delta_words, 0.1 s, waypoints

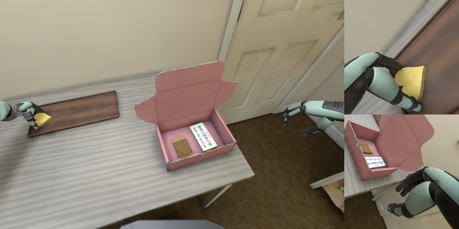R 325 351 231, -6 100 6, -71 -8 70, 26, tips 13 20 105, 18 58 105, 4 59 105. L -536 515 377, 0 100 0, 29 0 -96, 70, tips 13 2 105, 18 -79 106, 4 -81 106. Base. Head 0 43. Camera 1333, 0 79 61, 100 0 0

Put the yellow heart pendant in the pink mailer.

R right 0 tipaway 0t500500500i500500500m500500500 L down 1 tipaway 0 close 14t500490501i500508502m500504500 B501501499 E499503
